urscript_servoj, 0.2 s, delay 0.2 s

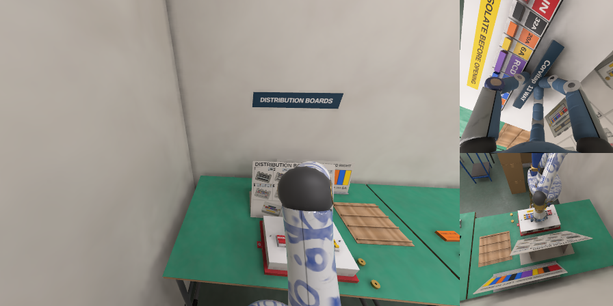R joints -17 31 -45 107 25 58 -40, 458 -129 89, -8 3 -100, 100 0 -8, 12, tips 0 -20 147, 7 9 143, -7 9 142. Torso joints 522. Base. Camera 30 158 720, 86 6 -51, 7 -100 0
servoj([-0.2938, 0.5440, -0.7843, 1.8651, 0.4435, 1.0060, -0.6898])
rq_move(233)
set_thumb([0.000, -0.020, 0.147])
set_index([0.007, 0.009, 0.143])
set_middle([-0.007, 0.009, 0.142])
set_torso([0.522])
set_base([0.000, 0.000, 0.0000])

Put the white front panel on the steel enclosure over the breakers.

rq_move(189)
set_thumb([0.000, -0.025, 0.146])
set_index([0.025, 0.013, 0.146])
set_middle([-0.024, 0.013, 0.147])
set_base([0.000, 0.000, -0.0001])
